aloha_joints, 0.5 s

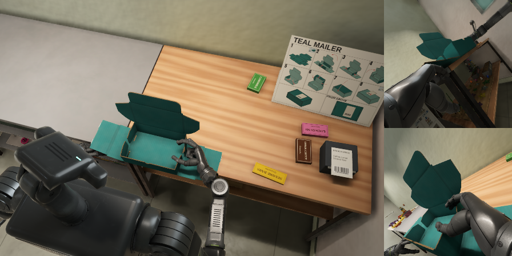R joints -11 21 -4 106 105 -43 -10, 373 -102 853, 2 98 -17, 99 0 16, 49, tips 27 19 124, 24 82 126, 8 82 125, -10 40 65, -22 39 59. L joints -20 38 -4 87 140 -58 -119, 309 246 726, 41 -62 -67, -36 56 -74, 78, tips 15 0 125, 24 -94 125, 6 -93 126, -10 -41 66, -21 -39 60. Torso joints 297. Base. Camera -88 -335 1969, 45 16 -88, 28 -96 -4
[-0.343, 0.667, -0.065, 1.511, 2.438, -1.005, -2.074, 0.82, 0.015, 0.000, 0.125, 0.024, -0.094, 0.125, 0.006, -0.093, 0.126, -0.010, -0.041, 0.066, -0.021, -0.039, 0.060, -0.195, 0.358, -0.063, 1.845, 1.839, -0.759, -0.183, 0.51, 0.027, 0.019, 0.124, 0.024, 0.082, 0.126, 0.008, 0.082, 0.125, -0.010, 0.040, 0.065, -0.022, 0.039, 0.059, 0.297, 0.000, 0.000, 0.000]

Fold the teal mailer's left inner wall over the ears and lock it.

[-0.343, 0.668, -0.065, 1.513, 2.438, -1.003, -2.073, 0.82, 0.015, 0.000, 0.125, 0.024, -0.094, 0.125, 0.006, -0.093, 0.126, -0.010, -0.041, 0.066, -0.021, -0.039, 0.060, -0.203, 0.343, -0.063, 1.827, 1.845, -0.767, -0.211, 0.61, 0.011, 0.007, 0.124, 0.024, 0.081, 0.125, 0.005, 0.080, 0.125, -0.010, 0.040, 0.066, -0.022, 0.039, 0.059, 0.296, 0.000, 0.000, 0.000]
